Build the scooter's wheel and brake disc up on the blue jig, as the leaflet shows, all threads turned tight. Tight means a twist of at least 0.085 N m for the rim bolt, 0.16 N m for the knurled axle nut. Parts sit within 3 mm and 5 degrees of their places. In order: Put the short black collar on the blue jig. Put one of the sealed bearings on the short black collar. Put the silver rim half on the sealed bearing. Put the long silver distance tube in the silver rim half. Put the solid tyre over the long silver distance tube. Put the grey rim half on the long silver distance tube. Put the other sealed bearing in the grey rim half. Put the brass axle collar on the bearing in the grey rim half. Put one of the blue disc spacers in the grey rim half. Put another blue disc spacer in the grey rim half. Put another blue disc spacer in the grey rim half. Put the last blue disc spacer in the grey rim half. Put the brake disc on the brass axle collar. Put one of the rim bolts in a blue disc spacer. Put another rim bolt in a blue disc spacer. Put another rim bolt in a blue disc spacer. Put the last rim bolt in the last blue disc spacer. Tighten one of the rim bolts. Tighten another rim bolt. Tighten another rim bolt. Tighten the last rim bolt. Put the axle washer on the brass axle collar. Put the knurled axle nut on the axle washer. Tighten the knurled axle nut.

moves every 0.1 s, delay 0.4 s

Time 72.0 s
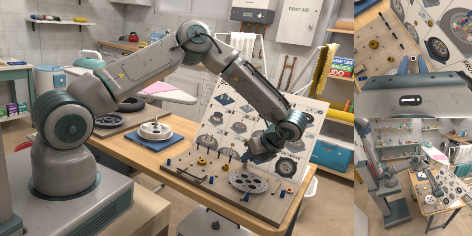C520 R567604455478584550591500541025e506512442

hold
hold
hold
hold
R500501500
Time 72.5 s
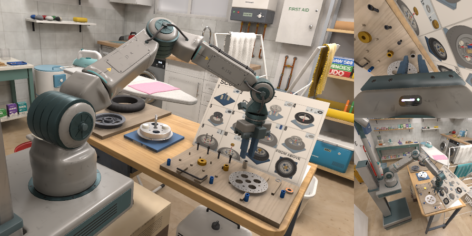C520 R567603455500600500591500541025e486514463

hold
hold
hold
R499506501
R499512502
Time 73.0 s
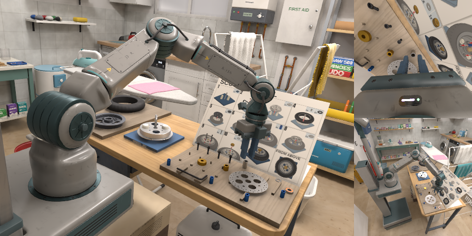C520 R567603455500600500591500541025e486514463

R500516502
R500514501
R500509500
R500504500
hold
